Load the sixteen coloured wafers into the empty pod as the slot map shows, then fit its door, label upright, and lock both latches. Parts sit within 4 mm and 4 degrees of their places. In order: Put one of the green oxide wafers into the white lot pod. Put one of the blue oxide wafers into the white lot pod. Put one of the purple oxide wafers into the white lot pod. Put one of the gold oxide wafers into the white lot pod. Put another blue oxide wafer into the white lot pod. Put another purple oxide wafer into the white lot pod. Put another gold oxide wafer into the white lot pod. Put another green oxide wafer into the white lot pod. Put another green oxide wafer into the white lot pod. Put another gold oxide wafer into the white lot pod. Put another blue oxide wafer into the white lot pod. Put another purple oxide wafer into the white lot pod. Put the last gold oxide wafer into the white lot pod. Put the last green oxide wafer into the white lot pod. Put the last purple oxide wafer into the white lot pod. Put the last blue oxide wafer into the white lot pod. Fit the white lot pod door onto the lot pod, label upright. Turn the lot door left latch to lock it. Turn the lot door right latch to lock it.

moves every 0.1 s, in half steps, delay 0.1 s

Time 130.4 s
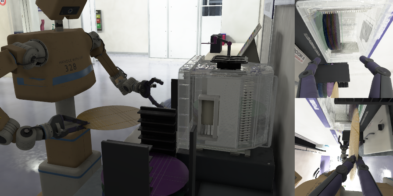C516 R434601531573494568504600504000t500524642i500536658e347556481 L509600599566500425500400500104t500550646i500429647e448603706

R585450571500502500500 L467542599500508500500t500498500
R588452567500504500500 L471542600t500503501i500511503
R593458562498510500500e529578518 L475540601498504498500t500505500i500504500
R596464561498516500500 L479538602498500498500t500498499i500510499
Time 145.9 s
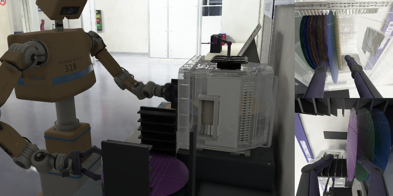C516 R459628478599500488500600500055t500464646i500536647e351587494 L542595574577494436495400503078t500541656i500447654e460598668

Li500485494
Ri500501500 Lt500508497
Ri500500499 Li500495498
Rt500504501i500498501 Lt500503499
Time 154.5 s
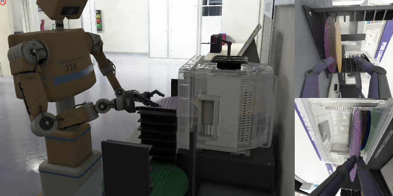C516 R508597561600493504507600500000t500526642i500537658e393608527 L517637686586500449500400500053t500535646i500465646e426592735

R538496483
R520494490
hold
hold
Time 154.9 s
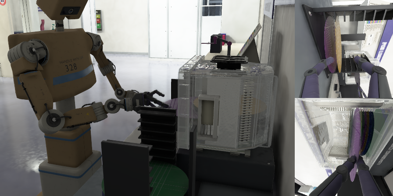C516 R515597559600493504507600500000t500526642i500537658e397607527 L517637686586500449500400500053t500535646i500465646e426592735

hold
hold
R502498498 L510496492
R507500497 L524496482
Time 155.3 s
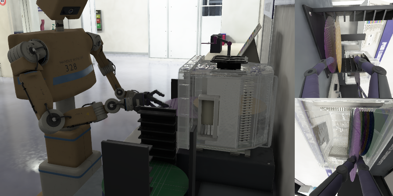C516 R515597558600493504507600500000t500526642i500537658e397606527 L518637686586500449500400500053t500535646i500465646e426592735

R513498497 L533496476
R516498493 L538496475
R518496491 L535496477
R523496488 L531496478
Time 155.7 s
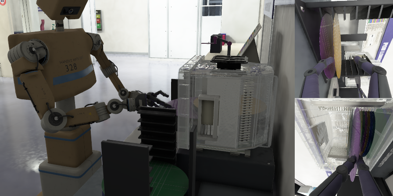C516 R519597557600493504507600500000t500526642i500537658e400605528 L526637681586499449500400500053t500535646i500465646e431594731

R531496486 L517496485
R542496484
R549496481
R549498480
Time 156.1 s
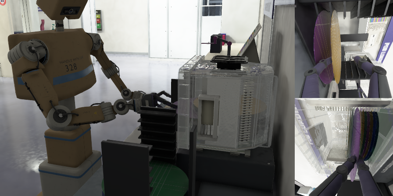C516 R527597555600492504508600500000t500526642i500537658e406602529 L528637679586500449500400500053t500535646i500466646e432595730

R542498482
R531496486
R516496493 L498496500i500498501
hold
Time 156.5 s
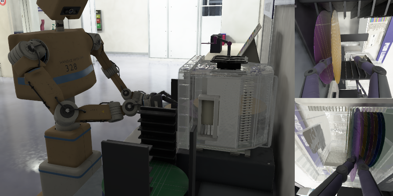C516 R535597552600492504508600500000t500526642i500537658e412599530 L528637679586500449500400500053t500535646i500466647e432595730

hold
hold
Li500499500
R498496498
R498496498500500500500t500507495i500484499 Li500499499
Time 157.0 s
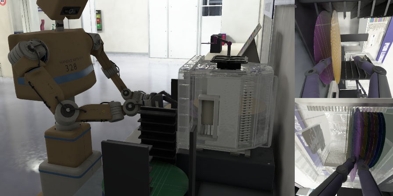C516 R535597552600493504507600500000t500526642i500537658e412599530 L528637679586500449500400500054t500535646i500465647e432595730

Rt500482509i500498500
Rt500449515i500518496
Rt500419509i500531492 Li500498500
Rt500424497i500535489
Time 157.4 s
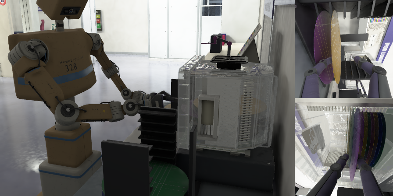C516 R535597552600493504507600500057t500477657i500550655e412599530 L528637679586500449500400500053t500535646i500466646e432595730

R496498499i500523492
Rt500482494i500512495 Li500498500
Rt500490496i500505498
Rt500494497
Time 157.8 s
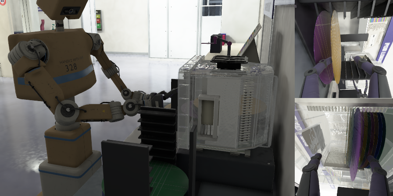C516 R535597552600493504507600500126t500430648i500573647e412599530 L528637679586500449500400500053t500535646i500465646e432595730

Rt500495497 Lt500496501i500502501
Rt500498499 Lt500481504i500507505
Lt500459501i500513508
Lt500442491i500520507
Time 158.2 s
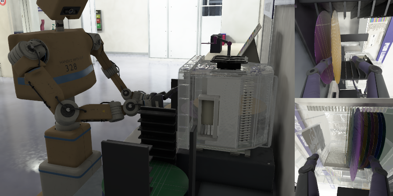C516 R535597552600493504507600500126t500425646i500574647e412599530 L528637679586500449500400500030t500516650i500469652e432595730

Lt500444481i500518504
hold
Lt500473481i500516499
Lt500480486i500520499
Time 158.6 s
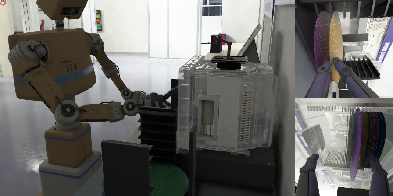C516 R535597552600493504507600500126t500425646i500574647e412599530 L528637679586499449500400500000t500478643i500466657e432595730

Lt500479484i500524498
Lt500478483i500528498
Lt500475480i500530497
Lt500473478i500532496
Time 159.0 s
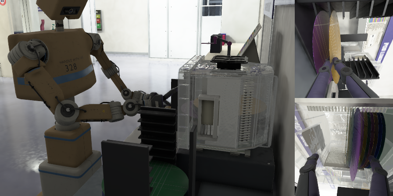C516 R535597552600493504507600500126t500425646i500574647e412599530 L528636679586499449499400501000t500478643i500465658e432595730

Lt500471476i500534496
R492496509 Lt500469473i500537495
R481492525 Lt500468471i500540494
R467490542 Lt500467469i500543493
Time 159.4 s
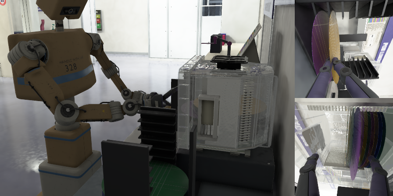C516 R533596555600493504507600500126t500425646i500574647e411599531 L528636679586498449498400501000t500477643i500465658e432595729

R458488557500498500500 Lt500465467i500546491
R460484555500498500500 Lt500465465i500549490
R466482546500498500500 Li500551488
R478474528500498500500 L492500500502500502500t500464464i500554487
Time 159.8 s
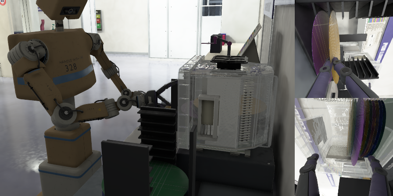C516 R526594566600494505506600500126t500425646i500574647e408603533 L528636679586498449498400501000t500477643i500466658e432595729

R492466511500498502500 L485490505500502500500t500464462i500556485
R500460500500498502500 L473482511499504496500t500463462
R507466495 L464478515497504495500i500557484
R518476490502498500500 L455484519497506495500t500464461i500559484
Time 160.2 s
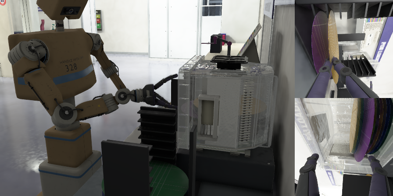C516 R526588566600495506505600500126t500425646i500574647e409602532 L524634681585496447497400502000t500475642i500464658e430593732

R536486485 L448488526498508498500t500464460i500561483
R549494480 L439494537500514498500i500562482
R555496479 L431494545500520498500t500464459
R549496480 L426496550498526498500
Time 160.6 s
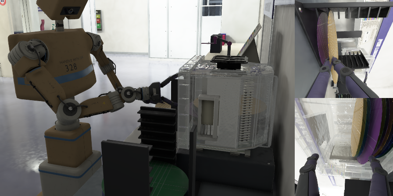C516 R537587562600495507505600501126t500425646i500574647e415597533 L510633690578496438497400503000t500475642i500463658e425588738

R536496485 L422496551498532498500
R520498490 L423496545498536498500
R507498493 L426496534498540498500
R491500496500498500500t500512500i500488500 L430494514498540498500
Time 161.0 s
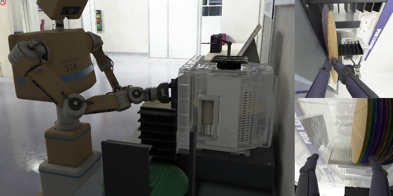C516 R542587561600495507505600501126t500425646i500574647e419593534 L497633697563495423497400504000t500475642i500463658e422586740

R472504496 L431492496498540498500
R449510498500496502500t500511499i500490499 L434486472498540498500
R425516499499496504500t500507499i500490499 L433478447498542500500
R408522499499494504500t500506500i500489500 L442464427498538498500
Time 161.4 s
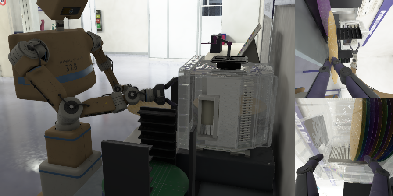C516 R533589561600496509503600500103t500440646i500559647e412598529 L483631693540495408498400505000t500475642i500463658e423583742

R396526497500492502500t500506500i500488500 L453450413498532498500
R391530492500492502500t500506500i500488500 L466438405498526498500
R391532486500492502500t500507500i500488500 L477434403500520500500
R392534478500492502500t500507500i500488500 L485430403500514500500
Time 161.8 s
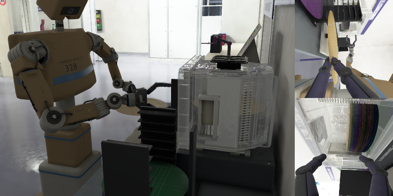C516 R509596559599500515501600500078t500449646i500543647e395604519 L475619672521495402499400505000t500475642i500463658e433569747

R395534466500492500500t500508500i500495500 L494426403500512500500
R399536457500492500500t500508500i500495500 L500424402500510500500
R400538449500492500500t500508500i500496500 L506424403
R408538442500492500500t500508500 L511426406500504498500
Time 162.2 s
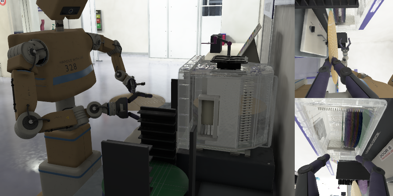C516 R492603552598500519500600500063t500457646i500537647e376602507 L476606655517495402500400505000t500475642i500463658e439560748

R409538438500492498500t500502500i500495500 L517426406
R411538435t500510499i500483497 L522426404500500500500
R416540434t500503500i500496500 L526430405500496500500
R421542429i500504500 L530434404500490500500
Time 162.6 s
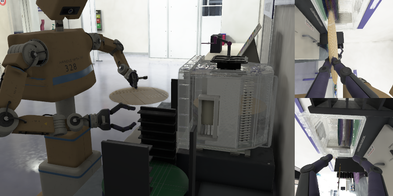C516 R474611539597500522500600500043t500466646i500526645e359593497 L480592636517495402500400505000t500475642i500463658e443563746

R426542423500504498500i500509501 L535440401500486498500
R431542420500508500500 L539450400500480498500
R435544417500512500500 L542464396500472500500
R440544414500514498500 L543478401500466500500
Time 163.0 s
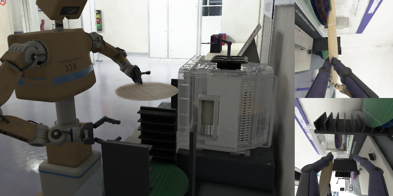C516 R459622521599500517499600500054t500464646i500535646e350586493 L490583614533495406499400505000t500475642i500463658e449578736

R442544413500516498500 L541486408498462500500
R445542411500518500500 L537492420498460498500
R447542411500518500500 L535494428500458500500
R455538413498518498500 L536498434500460500500
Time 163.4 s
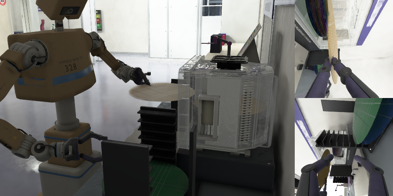C516 R449630505600500508500600500054t500464646i500535646e344585495 L497582600554494416497400505000t500475642i500463658e450598713

R466532415498518498500 L538496436500462500500
R480526416500520500500 L545498440500464500500
R496516422500520500500 L554496444500468500500e493522374
R504510431500520500500 L563496452500476500500e520498402
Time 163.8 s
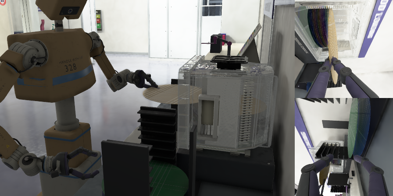C516 R445636487600500496500600500054t500464646i500535646e344589498 L508583587572495431496400503000t500474642i500463658e446608687

R507504446500516500500 L567494463500486500500e535482438
R503502466500510500500 L564494474
R500498488 L551494482
L533494488
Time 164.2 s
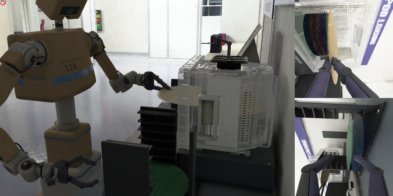C516 R446637479599499489501600500054t500464646i500535646e346590499 L521583581577495436496400503000t500474642i500463658e452605678

hold
L502494500
hold
R500496502
hold
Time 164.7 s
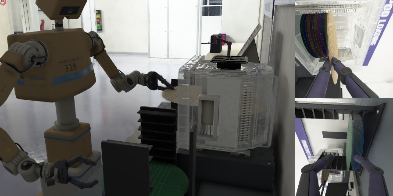C516 R446637479599500488501600500054t500464646i500535646e346590499 L523582580576495436496400503000t500474642i500463658e454604677

hold
R499496504 L499496506498500498500
hold
R499496504
L499496504498500500500
hold
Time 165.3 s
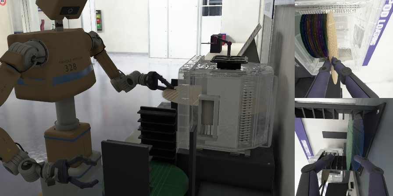C516 R446637479599500488500600500054t500464646i500535646e346590499 L523582581576495436496400503000t500474642i500463658e454604678

R502496502
R514496501 L500492502498500500500
R529496500 L500488502496500499500
R539496498 L504490501
R546496497500502502500 L506494501
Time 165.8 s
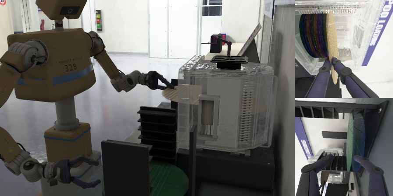C516 R451637478599499488501600500054t500464646i500535646e349592499 L523581581576494436496400505000t500474642i500463658e454604677

R546496497 L511496498
R539496500 L515494497
R520496500 L519494496
R506496501 L524496495
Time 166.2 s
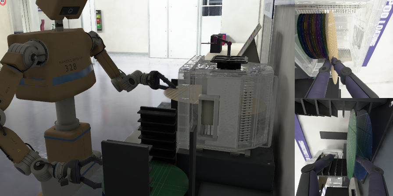C516 R459637478599500487500600500054t500464646i500535646e354594499 L526581580576494436496400505000t500474642i500463658e456603676

L533500490
L543500488498500498500
L552502486
L552502486498500498500
